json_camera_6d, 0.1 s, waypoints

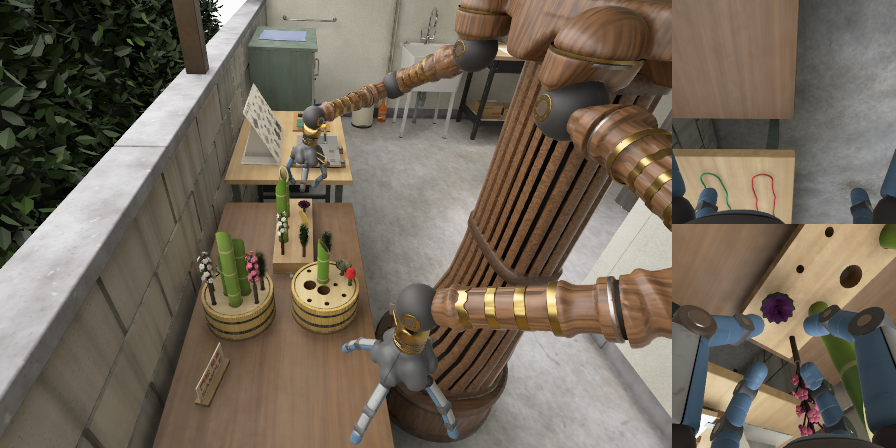R -132 -171 1510, -18 77 61, -98 -17 -7, 63, tips 0 -41 179, 41 0 179, 0 41 179, -41 0 179. L 129 365 806, -5 78 62, 65 -44 61, 195, tips 0 136 159, 138 0 162, 0 -138 162, -138 0 162. Base. Camera 1004, 5 -79 -62
{"right": {"position": [-0.132, -0.171, 1.510], "rotation": [-0.051, 0.613, -0.788, -0.983, -0.172, -0.070], "gripper": 0.063, "thumb": [0.000, -0.041, 0.179], "index": [0.041, 0.000, 0.179], "middle": [0.000, 0.041, 0.179], "ring": [-0.041, 0.000, 0.179]}, "left": {"position": [0.129, 0.365, 0.806], "rotation": [-0.755, -0.434, 0.491, 0.653, -0.443, 0.613], "gripper": 0.195, "thumb": [0.000, 0.136, 0.159], "index": [0.138, 0.000, 0.162], "middle": [0.000, -0.138, 0.162], "ring": [-0.138, 0.000, 0.162]}, "base": [0.000, 0.000, 0.000]}

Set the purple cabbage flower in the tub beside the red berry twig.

{"right": {"position": [-0.136, -0.090, 1.574], "rotation": [-0.050, 0.615, -0.787, -0.982, -0.175, -0.074], "gripper": 0.063, "thumb": [0.000, -0.041, 0.179], "index": [0.041, 0.000, 0.179], "middle": [0.000, 0.041, 0.179], "ring": [-0.041, 0.000, 0.179]}, "left": {"position": [0.129, 0.365, 0.806], "rotation": [-0.754, -0.435, 0.492, 0.655, -0.441, 0.613], "gripper": 0.195, "thumb": [0.000, 0.136, 0.159], "index": [0.138, 0.001, 0.162], "middle": [0.000, -0.138, 0.162], "ring": [-0.137, 0.000, 0.161]}, "base": [0.000, 0.000, 0.000]}
